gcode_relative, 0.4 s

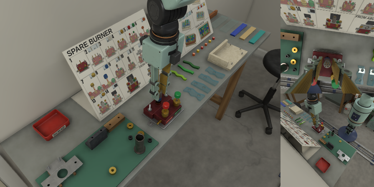R 773 -219 106, 0 0 -100, 0 -100 0, 34. Camera 408 293 753, 46 -51 -73, -74 -67 0

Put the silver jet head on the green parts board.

G91 G1 X0.0 Y0.1 Z0.0 A0.0 B0.0 C0.0 S0.3
